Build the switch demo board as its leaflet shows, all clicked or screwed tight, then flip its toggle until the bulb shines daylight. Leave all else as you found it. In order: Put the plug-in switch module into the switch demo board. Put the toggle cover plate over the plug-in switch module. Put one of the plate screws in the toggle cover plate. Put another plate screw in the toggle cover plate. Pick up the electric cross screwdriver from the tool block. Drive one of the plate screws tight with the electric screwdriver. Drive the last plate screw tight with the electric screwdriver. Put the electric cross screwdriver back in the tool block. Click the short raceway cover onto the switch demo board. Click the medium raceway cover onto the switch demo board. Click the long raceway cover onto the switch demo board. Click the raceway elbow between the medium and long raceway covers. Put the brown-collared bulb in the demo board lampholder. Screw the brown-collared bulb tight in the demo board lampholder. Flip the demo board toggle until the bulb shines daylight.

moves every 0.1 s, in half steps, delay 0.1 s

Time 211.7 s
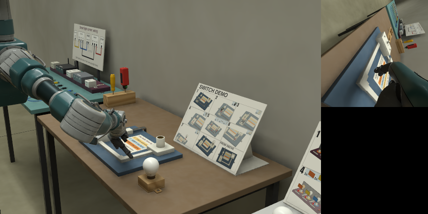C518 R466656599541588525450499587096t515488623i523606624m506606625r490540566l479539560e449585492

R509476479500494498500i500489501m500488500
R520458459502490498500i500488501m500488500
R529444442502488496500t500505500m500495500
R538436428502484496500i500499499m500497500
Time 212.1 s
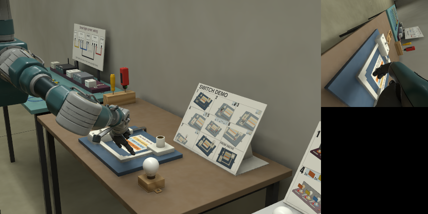C518 R470649592541587528445499584082t515498624i523594626m506595625r490540566l479539560e448578488

R543438422502482496500t500506501m500498500
R547452419504482496500t500501500i501500500
R549470413504480494500i500499500
R549490415504480494500
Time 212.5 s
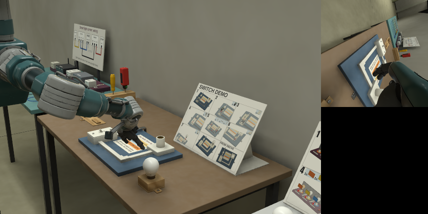C518 R480638575541585535435500576076t515502624i524593625m506593625r490540566l479539560e440564479

R547504421504482494500
R534510440504486496500
R520508461502492498500
R507506482500496498500
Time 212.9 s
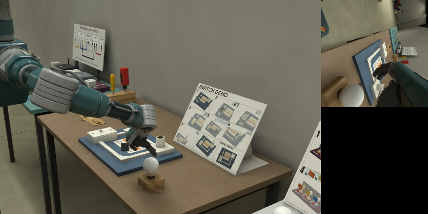C518 R489638559539582542427500568077t515501624i523593625m506593625r490540566l479539560e437559477

hold
hold
hold
R498498502
R498500502
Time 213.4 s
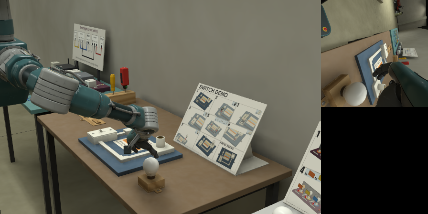C518 R490639558539582543426500567077t515501624i523593625m506593625r490540566l479539560e437560477

R500508502
R504518504
R508528506
R508536508
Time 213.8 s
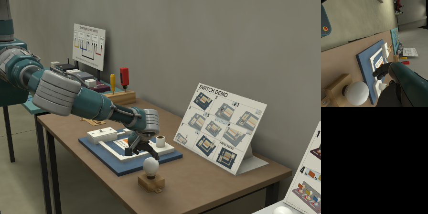C518 R491642559539582542426500567077t515501624i523593625m506593625r490540566l479539560e438561477

R508538508500500500500
R505534510
R504530508
R504526506t500504500i500497500m500497500
